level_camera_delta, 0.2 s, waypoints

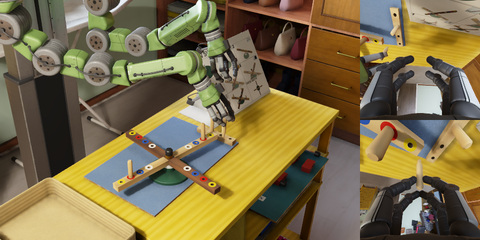R 173 852 1381, 56 82 -11, 19 0 98, 9, tips 18 -13 146, 18 13 146, -18 4 146, -18 -7 146. L 185 765 1551, 36 90 -23, 53 0 85, 25, tips 18 21 146, 18 -20 146, -18 -20 146, -18 20 146. Base. Camera 987, 0 53 85, 100 -1 0

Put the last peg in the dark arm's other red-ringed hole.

R501494448500506500491t500516493i500477489m500477486r500523487 L484534471500503500499t500500500i500500500m500499500r500500500 B500500500
